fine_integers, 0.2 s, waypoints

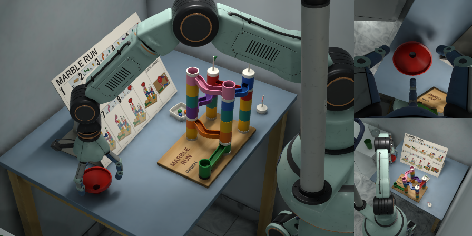R 441 384 60, 0 1 -100, 17 -98 -1, 108, tips 0 -62 146, 54 31 146, -54 31 146. Base. Camera -413 1120 1202, 47 -60 -65, -80 -61 -1
44051,38389,5997,-31235,-2715,22,10799,0,-6186,14638,5371,3108,14641,-5377,3102,14641,0,0,0

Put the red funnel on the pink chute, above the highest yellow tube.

44077,38343,5401,-31282,-2688,17,8556,0,-5095,14639,4525,2660,14640,-4530,2653,14641,30,-37,0
